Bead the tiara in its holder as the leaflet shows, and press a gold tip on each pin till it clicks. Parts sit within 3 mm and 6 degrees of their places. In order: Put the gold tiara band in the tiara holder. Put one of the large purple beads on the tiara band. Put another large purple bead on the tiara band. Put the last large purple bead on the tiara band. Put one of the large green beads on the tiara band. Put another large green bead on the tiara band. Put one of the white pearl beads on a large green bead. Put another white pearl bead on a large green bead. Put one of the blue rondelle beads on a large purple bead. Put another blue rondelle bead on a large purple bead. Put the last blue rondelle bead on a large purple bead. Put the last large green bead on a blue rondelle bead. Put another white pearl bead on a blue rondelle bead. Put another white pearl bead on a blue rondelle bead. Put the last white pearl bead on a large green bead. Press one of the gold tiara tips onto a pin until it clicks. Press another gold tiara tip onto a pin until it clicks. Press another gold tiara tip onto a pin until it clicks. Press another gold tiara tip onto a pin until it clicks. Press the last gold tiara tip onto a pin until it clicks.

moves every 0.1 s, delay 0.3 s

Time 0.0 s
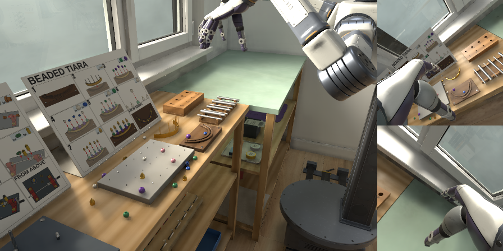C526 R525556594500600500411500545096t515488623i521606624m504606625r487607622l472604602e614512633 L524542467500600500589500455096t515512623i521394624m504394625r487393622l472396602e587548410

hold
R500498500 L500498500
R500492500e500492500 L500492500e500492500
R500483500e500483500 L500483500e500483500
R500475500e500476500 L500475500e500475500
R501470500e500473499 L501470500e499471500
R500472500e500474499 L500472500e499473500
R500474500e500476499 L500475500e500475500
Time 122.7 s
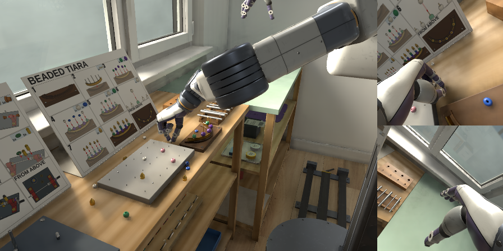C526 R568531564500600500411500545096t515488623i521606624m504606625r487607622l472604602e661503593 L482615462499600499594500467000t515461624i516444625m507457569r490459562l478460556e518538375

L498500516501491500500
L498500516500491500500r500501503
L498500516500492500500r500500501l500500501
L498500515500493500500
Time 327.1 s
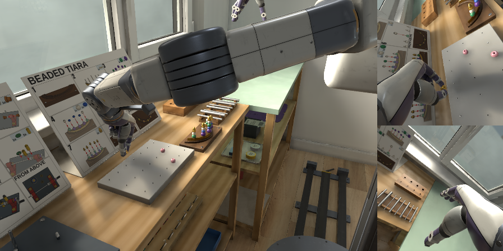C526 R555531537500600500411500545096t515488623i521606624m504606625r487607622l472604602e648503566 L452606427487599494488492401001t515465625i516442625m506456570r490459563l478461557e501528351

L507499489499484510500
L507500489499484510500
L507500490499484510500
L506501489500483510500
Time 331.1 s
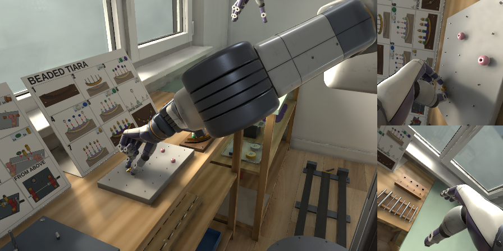C526 R555531537500600500411500545096t515488623i521606624m504606625r487607622l472604602e648503566 L458611413458587473555500416009t515470625i515436625m506456574r490460566l478461560e511530335

L497499497511500483500
L497499497511500483500
L497499497511500483500
L496499498511500484500
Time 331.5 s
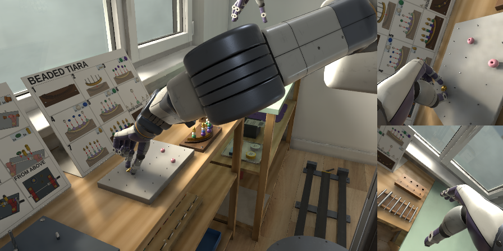C526 R555531537500600500411500545096t515488623i521606624m504606625r487607622l472604602e648503566 L458611413476596484555500416009t515470625i515436625m506456574r490460566l478461560e511526333

L496500498511499484500e499499501
L496501498511499484500e501508500
L497501498511500483500
L497500498511500483500
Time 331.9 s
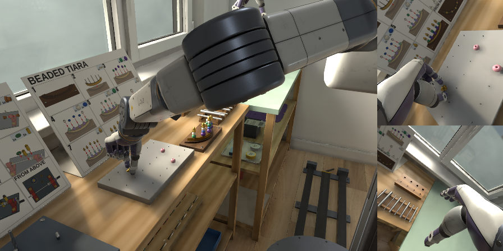C526 R555531537500600500411500545096t515488623i521606624m504606625r487607622l472604602e648503566 L457611413500600500555500416009t515470625i515436625m506456574r490460566l478461560e510521333

L497500498511500483500
L497501498511500483500
L497501499512500483500
L498501499510500486500
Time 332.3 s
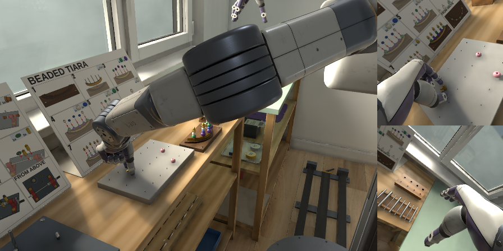C526 R555531537500600500411500545096t515488623i521606624m504606625r487607622l472604602e648503566 L457611412522597514555499417009t515470625i515436625m506456574r490460566l478461560e510527334

hold
hold
hold
L501501500500500500500
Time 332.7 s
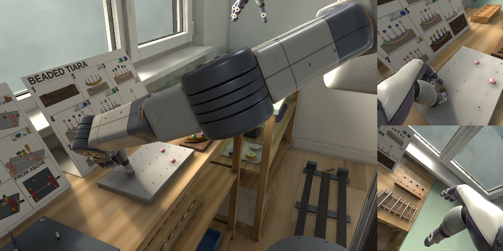C526 R555531537500600500411500545096t515488623i521606624m504606625r487607622l472604602e648503566 L456611412539589526555500416009t515470625i515436625m506456574r490460566l478461560e510533337

L501503500
hold
hold
Lt500494500i501505500
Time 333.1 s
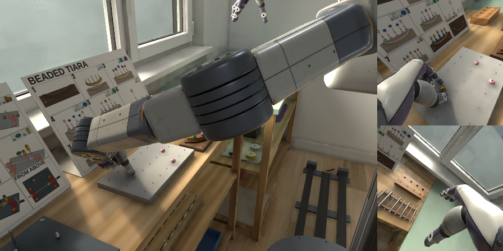C526 R555531537500600500411500545096t515488623i521606624m504606625r487607622l472604602e648503566 L457611412539588526555500416009t515470625i515436625m506456574r490460566l478461560e510533337

hold
Lt500494500i501506500
Lt500497499i500502499
Lt499495499i500504499m500500498r500500499l501500499
Lm500500497r500499498l501500498
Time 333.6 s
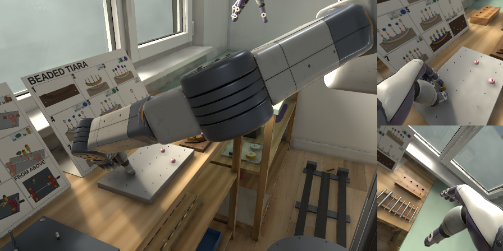C526 R555531537500600500411500545096t515488623i521606624m504606625r487607622l472604602e648503566 L457611412539588525555500416003t516466625i516440626m506456574r490460566l478461560e510533337

Lr500500497l501500497
Lm500500497r500500497
Lr500500498
hold
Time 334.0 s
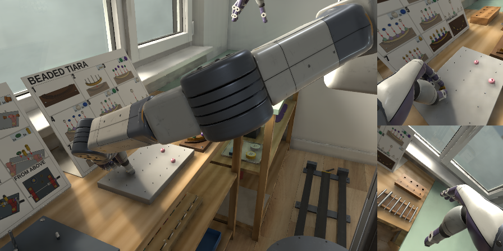C526 R555531537500600500411500545096t515488623i521606624m504606625r487607622l472604602e648503566 L457611412539588525555500416001t516465625i516442625m506456572r490459564l479461558e510533337

Ll500499499
hold
L500500501498500503500
L502498502494500509500
L504497503490500514500
L505497503489500517500
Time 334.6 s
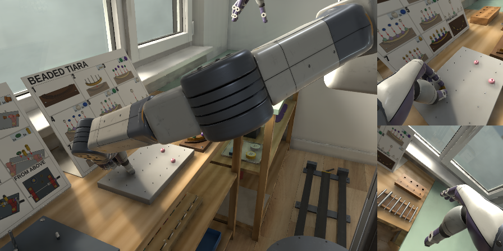C526 R555531537500600500411500545096t515488623i521606624m504606625r487607622l472604602e648503566 L457611412538589525555500416001t516465625i516442625m506456570r490460562l479460556e510533337

L505497503489500517500e501478493
L505498503489500517500e499477496
L505498504490500516500e496478501
L505500503490501516500e498484500
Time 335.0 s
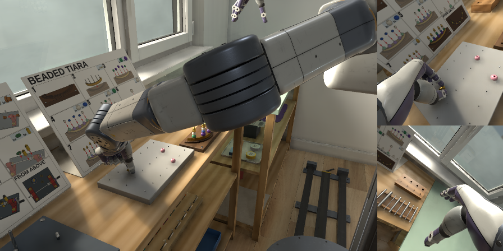C526 R555531537500600500411500545096t515488623i521606624m504606625r487607622l472604602e648503566 L458611413519597512555499416000t515464625i516442625m506456570r490460562l479460556e511527333

L505499503490501515500t501497499e499490500
L505501503489501515500
L505500503489500516500
L504500503489500517500
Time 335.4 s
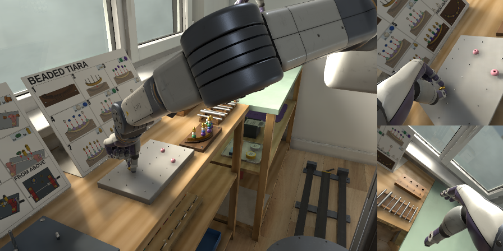C526 R555531537500600500411500545096t515488623i521606624m504606625r487607622l472604602e648503566 L459610413498600498554500416000t515464625i516442625m506456570r490460562l479460556e510520333

L504500503489500518500
L503501503489500518500
L504502504489500518500
L504502503489500517500
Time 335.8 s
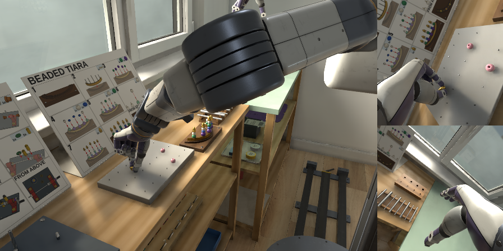C526 R555531537500600500411500545096t515488623i521606624m504606625r487607622l472604602e648503566 L460610414477596484554499416000t515464625i516442625m506456570r490460562l479460556e510523333

L504502503489500517500
L503502503489500517500e493511514
L504503504489500517500
L504504503489500516500
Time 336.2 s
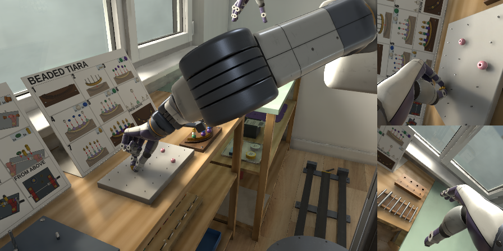C526 R555531537500600500411500545096t515488623i521606624m504606625r487607622l472604602e648503566 L461610414456585471555500416000t515464625i516442625m506456570r490460562l479460556e509528336

L504505502489500516500
L503504502489500517500
L503503502490500515500
L502502501494500509500
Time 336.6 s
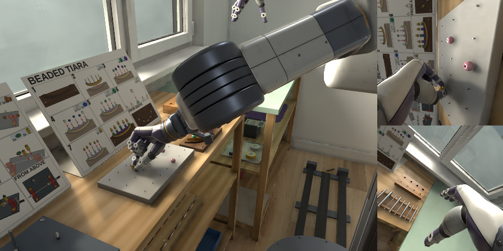C526 R555531537500600500411500545096t515488623i521606624m504606625r487607622l472604602e648503566 L461611415439569460555500416000t515464625i516442625m506456570r490460562l479460556e507534343

hold
hold
hold
L500501500499500501500
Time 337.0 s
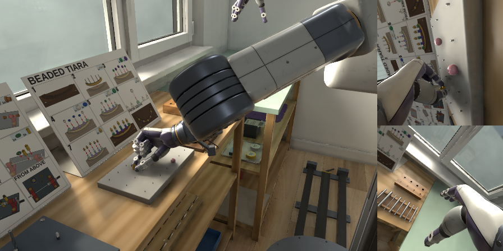C526 R555531537500600500411500545096t515488623i521606624m504606625r487607622l472604602e648503566 L462611416430556455555500416000t515464625i516442625m506456570r490460562l479460556e505538347

L500502500
L500503500499500501500
L500502500t501497499
Lt500499500i500501500
Lt500501500i500499500
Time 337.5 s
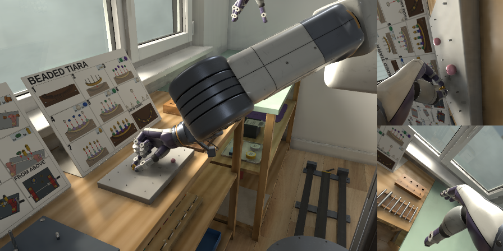C526 R555531537500600500411500545096t515488623i521606624m504606625r487607622l472604602e648503566 L462612415430555454555500416000t515464625i516442625m506456570r490460562l479460556e505539348

Lt500503500i500497500
Lt500505500i499495500
Lt500506500i499493500m500500502r500500502l500500502
Lt500504500i499495500l500501502
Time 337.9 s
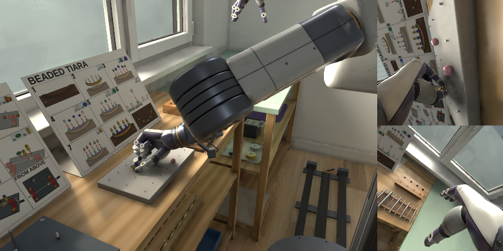C526 R555531537500600500411500545096t515488623i521606624m504606625r487607622l472604602e648503566 L462612415430554454555500416001t515465625i516442626m506456570r490460562l479460556e505539348

Li500498500m500500502r500500502l500501503
Lm500500502r500500502
Li500501500r500500502
hold
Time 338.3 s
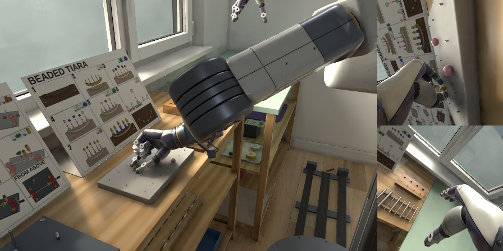C526 R555531537500600500411500545096t515488623i521606624m504606625r487607622l472604602e648503566 L462612416430554454555500416010t515471625i515435625m506456572r490460564l478461558e505539348

Lm500500501
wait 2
L499497499504500494500
L498494499508500487500e502483485
L497493498511500483500e504479481
L498496498512500482500e505481482
L498497498512500483500
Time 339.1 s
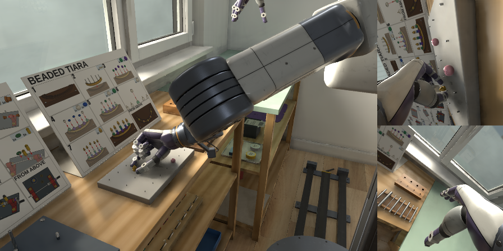C526 R555531537500600500411500545096t515488623i521606624m504606625r487607622l472604602e648503566 L462612415432559456555500416010t515471625i515436625m506456574r490460566l478461559e506536345

L497498498512500483500
L497497498511500483500
L497498497511500482500
L497498498511500482500
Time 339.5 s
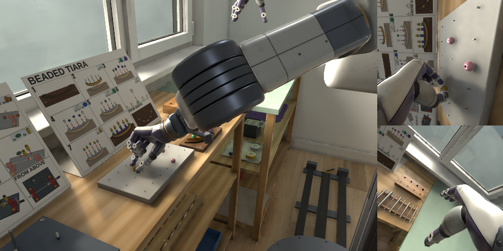C526 R555531537500600500411500545096t515488623i521606624m504606625r487607622l472604602e648503566 L462611415446576465555500416010t515471625i515436625m506456574r490460566l478461559e507531340

L497499498512500483500
L496499498512500483500
L496499497512500483500
L497499497511500483500
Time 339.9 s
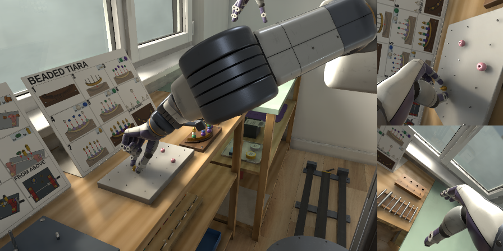C526 R555531537500600500411500545096t515488623i521606624m504606625r487607622l472604602e648503566 L461611415466591477555499416010t515471625i515436625m506456574r490460566l478461559e510526335

L497500497511500483500
L496500497510499483500
L496500498510499484500
L498500499508500489500
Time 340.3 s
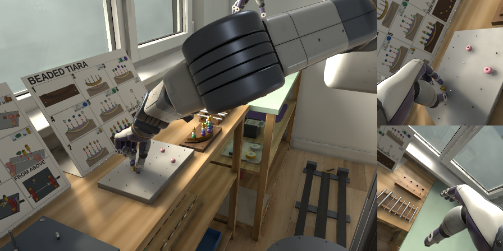C526 R555531537500600500411500545096t515488623i521606624m504606625r487607622l472604602e648503566 L461611414490599493554500416010t515471625i515436625m506456574r490460566l478461559e510520333

hold
L500500500501500498500
hold
hold
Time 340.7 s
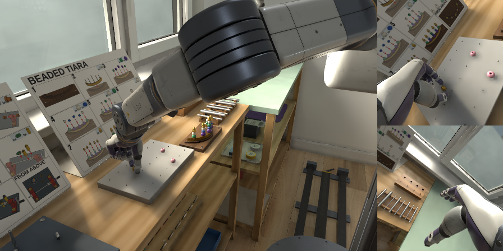C526 R555531537500600500411500545096t515488623i521606624m504606625r487607622l472604602e648503566 L460611414508600505555500416010t515471625i515436625m506456574r490460566l478461559e509520334

L500502501
L500503500
hold
L500501500
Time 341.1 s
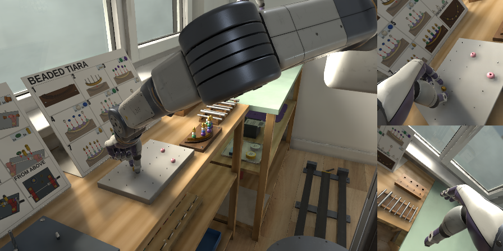C526 R555531537500600500411500545096t515488623i521606624m504606625r487607622l472604602e648503566 L460611414509599505555500416010t515471625i515436625m506456574r490460566l478461559e509520334

L500501500
Lt500494500i500505500
hold
Li501505500
Lt500494500i501506500
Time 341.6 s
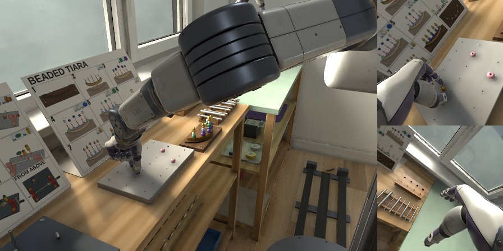C526 R555531537500600500411500545096t515488623i521606624m504606625r487607622l472604602e648503566 L460611414509599505555500416010t515471625i515436625m506456574r490460566l478461559e509520334

Lt500494499
Lt500497499i500502499
Lt500495498i500503498m500500499r500500499l501500499
Lm500500498r500500498
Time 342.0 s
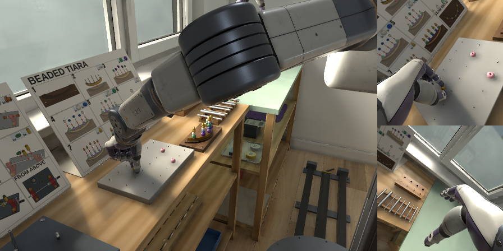C526 R555531537500600500411500545096t515488623i521606624m504606625r487607622l472604602e648503566 L460611414509599505555500416002t515466625i516442626m506456574r490460566l478461559e509520334

Lm500500497r500500497l500500498
hold
hold
L500499500
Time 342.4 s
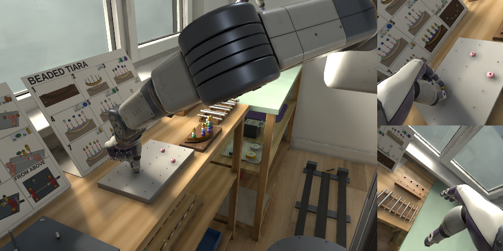C526 R555531537500600500411500545096t515488623i521606624m504606625r487607622l472604602e648503566 L460611414509599505555500416001t515465625i516442625m506456572r490460564l479461558e509520334

L500496500
L500494500
L500493500
hold
L500498500
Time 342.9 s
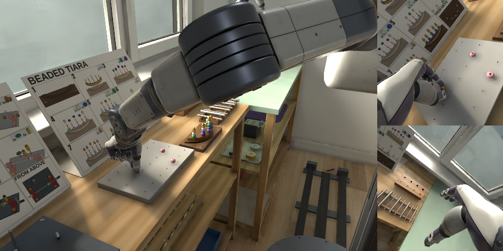C526 R555531537500600500411500545096t515488623i521606624m504606625r487607622l472604602e648503566 L460611414509599505555500416001t515465625i516442625m506456571r490460563l478461557e509520334

Lt501496499m500500499r500499499l501499499
hold
hold
L500493500
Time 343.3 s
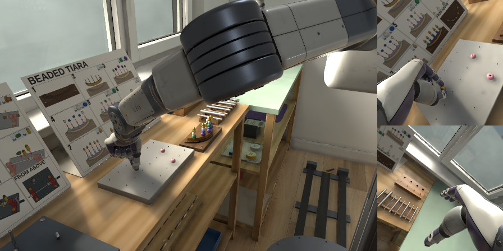C526 R555531537500600500411500545096t515488623i521606624m504606625r487607622l472604602e648503566 L460609414509599505555500416001t515465625i516442625m506456571r490460563l478461557e510520334

L501487501
L504481506
L509481511
L513484516500497500500
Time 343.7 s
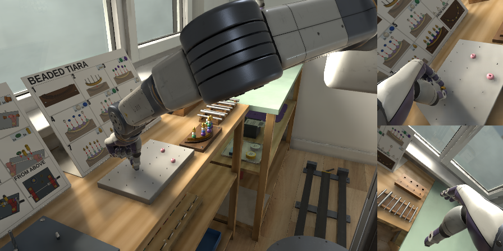C526 R555531537500600500411500545096t515488623i521606624m504606625r487607622l472604602e648503566 L460608414509599505555500416001t515465625i516442625m506456570r490459562l479460556e510519333

L516490519500494500500
L522493527500490500500
L529494534500488499500
L534494541500487500500
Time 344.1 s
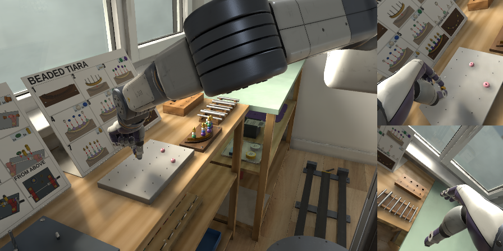C526 R555531537500600500411500545096t515488623i521606624m504606625r487607622l472604602e648503566 L464601418508599505557500418001t515465625i516442625m506456570r490459562l479460556e510516333

L535494543500487500500
L535494544501487500500e485513526
L535494544501487500500e482511534
L535494543500487500500
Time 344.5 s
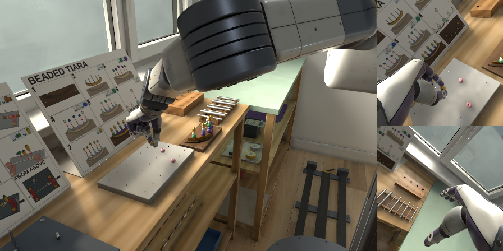C526 R555531537500600500411500545096t515488623i521606624m504606625r487607622l472604602e648503566 L475599432508600506568500427001t515465625i516442625m506456570r490459562l479460556e507519338

L536494543500487500500
L537494544500487500500
L536495543500487500500
L535495543500487500500e488513561
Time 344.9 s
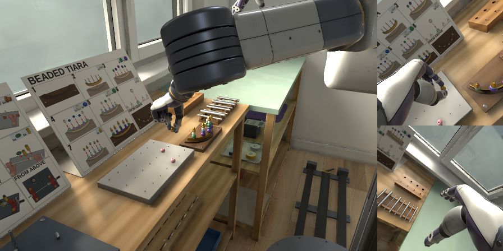C526 R555531537500600500411500545096t515488623i521606624m504606625r487607622l472604602e648503566 L488596448506599508580500440001t515465625i516442625m506456570r490459562l479460556e500524352

L535495542500488500500e492510564
L530496537500488500500
L526498530499488500500
L519504523499491500500
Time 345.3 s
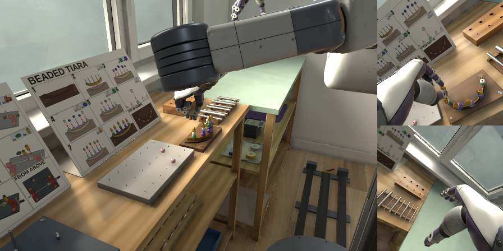C526 R555531537500600500411500545096t515488623i521606624m504606625r487607622l472604602e648503566 L502594465505599510589500455001t515465625i516442625m506456570r490459562l479460556e495529375

L516509519
L510515512
L506515506
L502511502
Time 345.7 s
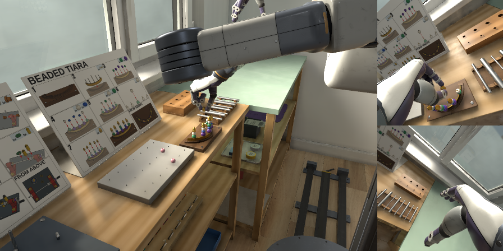C526 R555531537500600500411500545096t515488623i521606624m504606625r487607622l472604602e648503566 L511594476503599510594500467001t515465625i516442625m506456570r490459562l479460556e496533389

hold
L499501500501500500500
hold
hold
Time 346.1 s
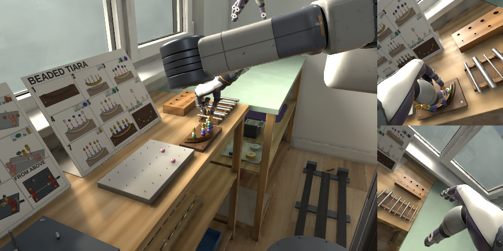C526 R555531537500600500411500545096t515488623i521606624m504606625r487607622l472604602e648503566 L514599479503600509595500468001t515465625i516442625m506456570r490459562l479460556e497537394

L500502500t500496499i501505499m500501499e500498502
L500505501r500500499
L500507501t500495499m500500498l500500499
L500506500
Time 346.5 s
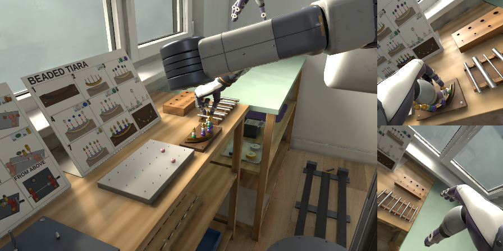C526 R555531537500600500411500545096t515488623i521606624m504606625r487607622l472604602e648503566 L514599479503599510595500468001t515465625i516442625m506456570r490459562l479460556e497537393

L500505500
L500505500
L500506500
L500505500
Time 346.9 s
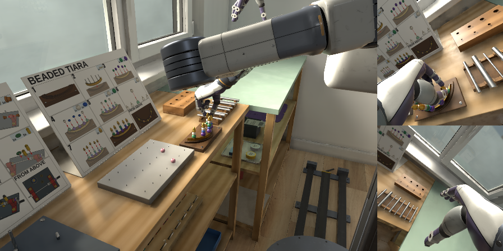C526 R555531537500600500411500545096t515488623i521606624m504606625r487607622l472604602e648503566 L514602479503599510595500468001t515465625i516442626m507456569r490459561l479460555e497538394

hold
hold
L500500500
L500498500
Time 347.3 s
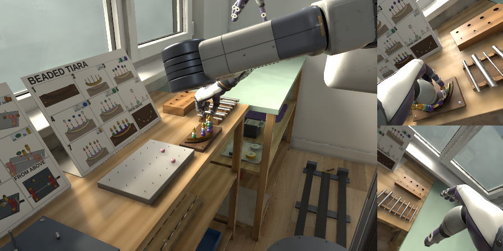C526 R555531537500600500411500545096t515488623i521606624m504606625r487607622l472604602e648503566 L514603479503599510595500468001t515465625i516442626m507456568r490459561l479460555e498539393

hold
L500498500
hold
hold
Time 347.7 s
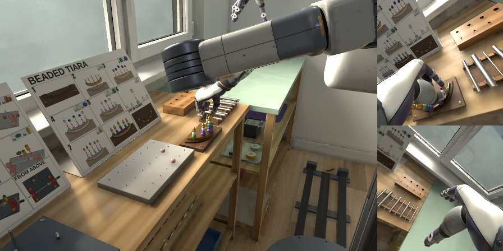C526 R555531537500600500411500545096t515488623i521606624m504606625r487607622l472604602e648503566 L514603479503599510595500468001t515465625i516442626m507456568r490459561l479460555e498539393

hold
hold
L500501500
Lt500496499i500503499
Lt500499500i500501500
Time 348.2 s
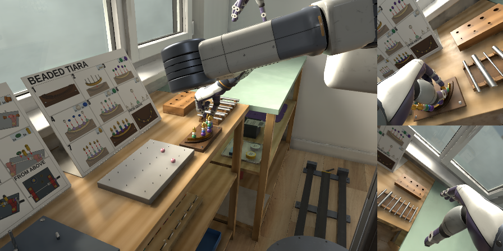C526 R555531537500600500411500545096t515488623i521606624m504606625r487607622l472604602e648503566 L514602479503599510595500468001t515465625i516442626m507456568r490459561l479460555e498538393

Lt500501500i500499500
Lt500503500i500497500
Lt500505500i499495500
Lt500505500i499494500m500500502r500500502l500500502
Lt500503500i499496500m500501503r500501503l500501503
